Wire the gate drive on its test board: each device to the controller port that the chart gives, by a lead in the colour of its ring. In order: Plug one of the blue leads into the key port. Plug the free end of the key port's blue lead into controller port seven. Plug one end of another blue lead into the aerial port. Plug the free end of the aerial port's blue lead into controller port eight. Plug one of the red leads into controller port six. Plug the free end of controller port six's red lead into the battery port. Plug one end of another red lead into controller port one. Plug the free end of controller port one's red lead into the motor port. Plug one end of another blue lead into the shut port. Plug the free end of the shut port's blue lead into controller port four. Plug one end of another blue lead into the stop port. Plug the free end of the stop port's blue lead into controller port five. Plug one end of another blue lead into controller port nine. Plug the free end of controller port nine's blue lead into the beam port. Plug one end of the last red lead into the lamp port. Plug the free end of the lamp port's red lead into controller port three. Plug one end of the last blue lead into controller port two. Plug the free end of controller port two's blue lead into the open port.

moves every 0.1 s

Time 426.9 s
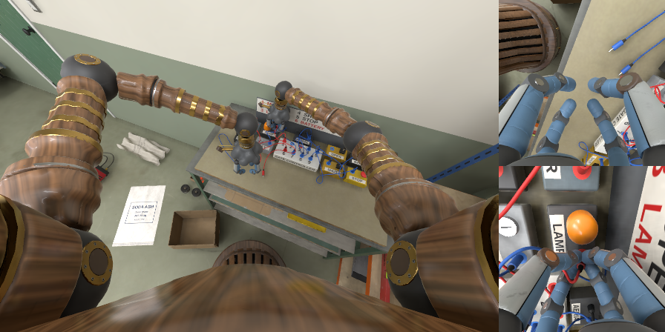C560 R539707436501599511593495537008t500489679i511500678m502516680r484498681e590614339 L497683352501600499429501570034t500527679i526500679m500473679r474500679e402570349 E500560

R499503499t500510495i487500493m498483491r518502490
Rt500511494i486500492m498482490r519502489
R500503500
R501504500t500510494r519502490
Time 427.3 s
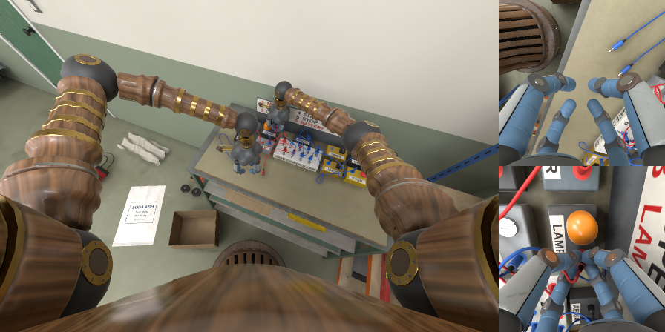C560 R539707436501599511593495537007t500489679i511500678m502516680r484498680e589614339 L497683353501600499429501570034t500527679i526500679m500473679r474500679e402570349 E500560

R501505501
R502506501
hold
hold
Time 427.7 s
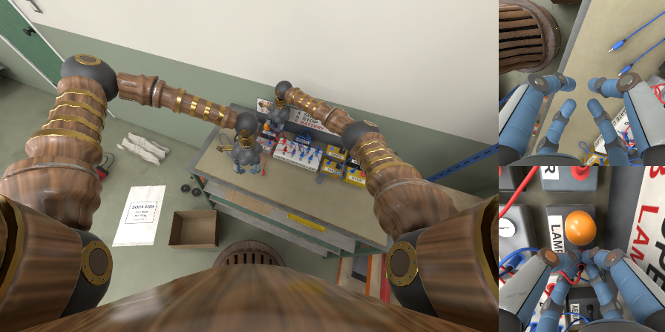C560 R540707437501599511593495537007t500489679i511500678m502515680r484497680e589614340 L497683353501600499429501570034t500527679i526500679m500473679r474500679e402570350 E500560

hold
R500501497
R500498495
R500498495
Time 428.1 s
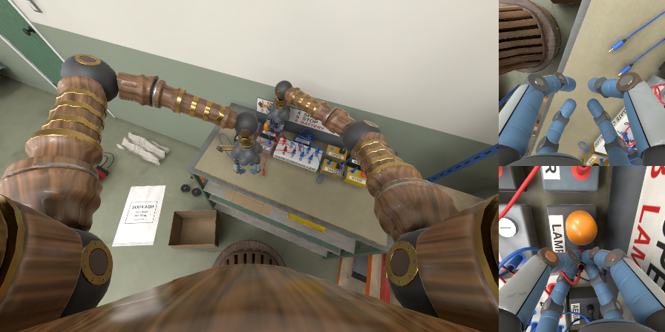C560 R540707436501599511593495537007t500489679i511500678m502516680r484498681e589614339 L497683353501600499429501570034t500527679i526500679m500473679r474500679e402570349 E500560

R500498495
R500500495t500507496i491500495m498487493r514502492
R500501497
R500502498
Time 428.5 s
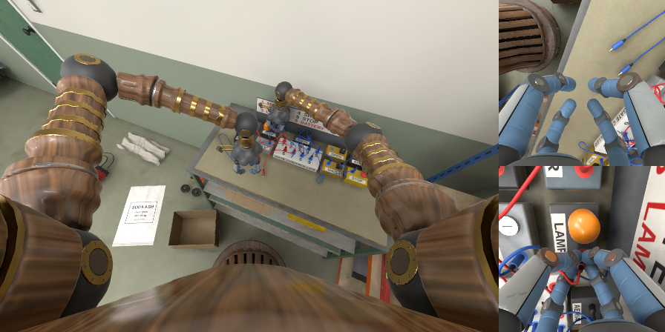C560 R539707435501599511593495537008t500489679i511500678m502516680r484498681e591615338 L497683352501600499429501570034t500527679i526500679m500473679r474500679e401570349 E500560

R500502499t500508496i489500494m498485492r516502492
Rt500509495i488500493m498484491r517502491
Rt500510495i487500492m498482490r519502490
R501502500
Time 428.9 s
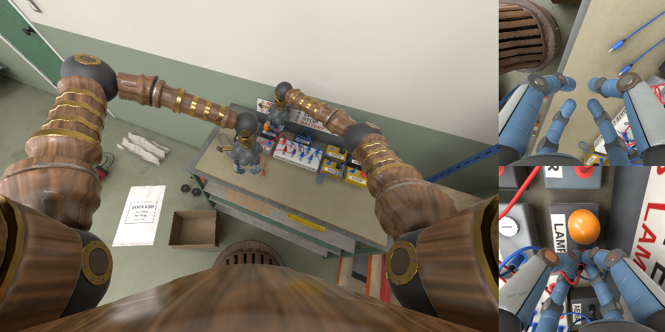C560 R539707435501599511593495537007t500489679i511500678m502516680r484498681e590615338 L497683352501600499429501570034t500527679i526500679m500473679r474500679e402570349 E500560

R501503501
R501503502
R501503502
Re493496504
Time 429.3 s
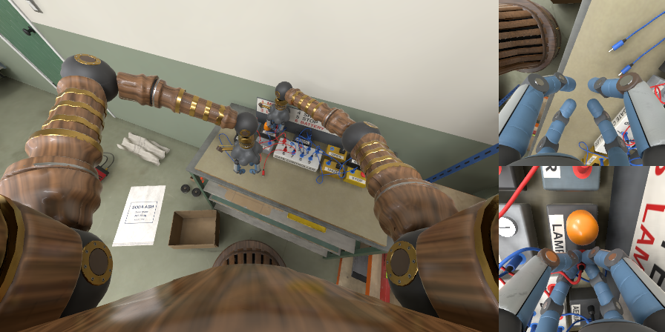C560 R540708436500599511593496537007t500489679i511501678m502516680r484497681e589615339 L497683353501600499429501570034t500527679i526500679m500473679r474500679e402570349 E500560

hold
hold
hold
R502503498t500512493i484499491m498480488r521503488
